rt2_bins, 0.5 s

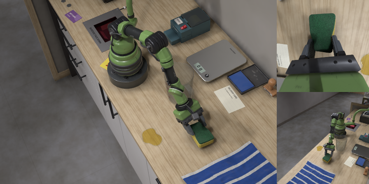R 365 -237 46, 48 -27 -84, -59 -81 -8, 50. Camera 606 -1211 1542, -27 57 -78, 95 31 -10

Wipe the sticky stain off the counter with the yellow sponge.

0 45 113 140 133 128 85 122
